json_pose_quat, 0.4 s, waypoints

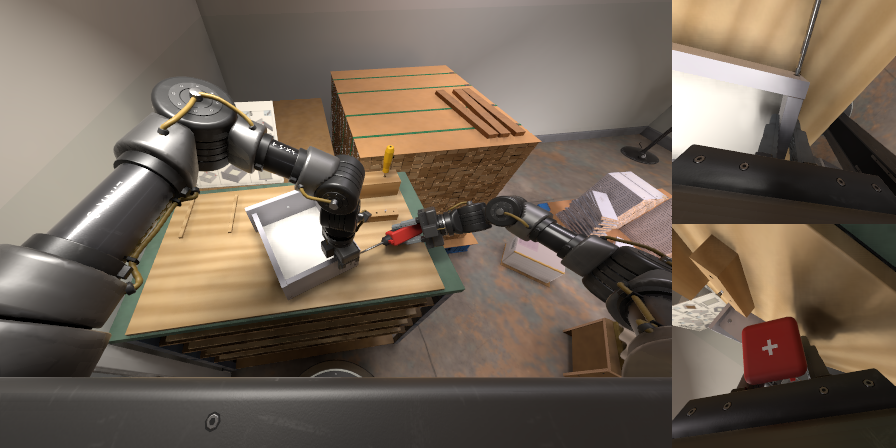R 530 -195 941, 7 88 -47, -63 -33 -70, 42. L 427 -10 957, 0 0 -100, -88 -47 0, 15. Base. Head 0 52. Camera 126 -1 1514, 61 0 -79, 0 -100 0
{"right": {"position": [0.530, -0.195, 0.941], "rotation": [0.493, -0.802, 0.306, 0.143], "gripper": 0.042}, "left": {"position": [0.427, -0.010, 0.957], "rotation": [0.001, 0.858, -0.513, -0.001], "gripper": 0.015}, "base": [0.000, 0.000, 0.000], "head": [0.000, 0.909]}

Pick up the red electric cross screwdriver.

{"right": {"position": [0.523, -0.180, 0.940], "rotation": [0.491, -0.801, 0.304, 0.155], "gripper": 0.032}, "left": {"position": [0.430, -0.019, 0.957], "rotation": [0.003, 0.858, -0.513, 0.010], "gripper": 0.000}, "base": [0.000, 0.000, -0.001]}
